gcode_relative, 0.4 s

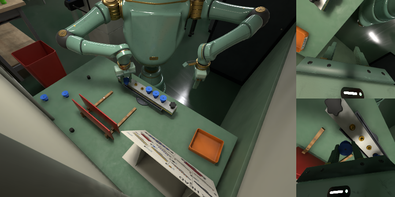R 335 -180 981, 1 -1 -100, -33 94 -2, 36. L 400 218 1032, 0 0 -100, -99 17 0, 56. Base. Camera 954 -85 1657, -58 4 -81, 4 100 2

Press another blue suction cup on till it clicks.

T1 G91 G1 X-0.4 Y45.5 Z8.4 A0.0 B0.0 C0.0 S26.3
